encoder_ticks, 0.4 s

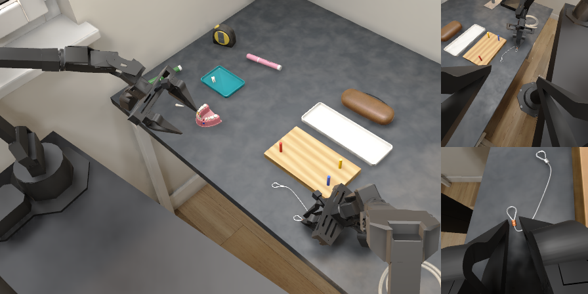R joints 35 38 104 66 41 59, 379 -101 11, -12 64 -76, 98 20 2, 16. L joints 34 -17 129 52 38 98, 310 185 257, 22 -73 -65, -97 -19 -12, 66. Camera -187 -449 1100, 44 47 -77, 63 -77 -11
2444,2479,3227,2802,2510,2722,16,2432,1855,3520,2639,2479,3160,66

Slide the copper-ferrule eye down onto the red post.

2446,2481,3224,2803,2508,2721,1,2432,1855,3520,2639,2479,3160,66
